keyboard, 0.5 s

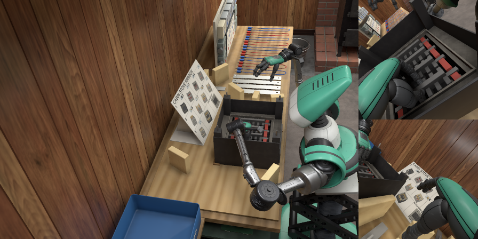R 331 1122 1671, -53 82 -21, -77 -57 -28, 96, tips 15 -11 123, 24 102 125, 6 105 125, -10 40 68, -21 39 61. L 194 1233 1305, 9 99 4, -34 7 -94, 6, tips 14 -37 124, 19 -58 125, 4 -58 124, -13 -56 123, -27 -56 109. Base. Camera 1360, -7 63 77, 99 11 0

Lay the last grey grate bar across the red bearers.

R> a5 f18 s14 i5 q18 l9 x41 thumb 0 20 1 index 0 -20 0 middle 0 -20 0 L> r48 s2 q1 z9 thumb 0 20 6 index -2 -16 4 middle 0 -9 1 ring 0 -9 0 little 0 -7 0
